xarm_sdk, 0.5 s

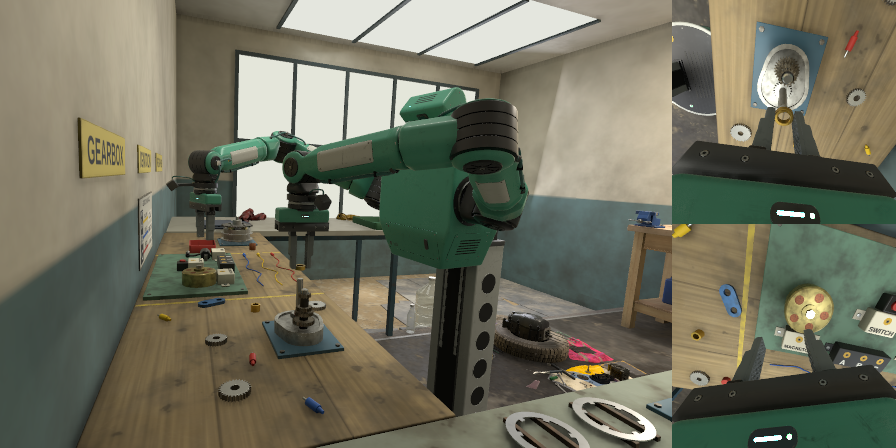R 689 -267 171, 0 0 -100, 26 -97 0, 50. L 557 121 166, 0 0 -100, 99 -14 0, 23. Base. Camera 900 876 360, -49 -86 -12, -87 49 5
right.set_servo_cartesian([689.4, -267.4, 171.4, -179.9, 0.1, 15.0])
right.set_gripper_position(388)
left.set_servo_cartesian([556.9, 120.6, 166.0, -180.0, 0.1, 81.8])
left.set_gripper_position(176)
base.move(0.0, 0.0, 0.0)

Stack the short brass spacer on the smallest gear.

right.set_servo_cartesian([689.3, -267.3, 171.4, -179.9, 0.1, 15.0])
left.set_servo_cartesian([555.3, 119.3, 150.9, -180.0, 0.1, 81.8])
left.set_gripper_position(1)
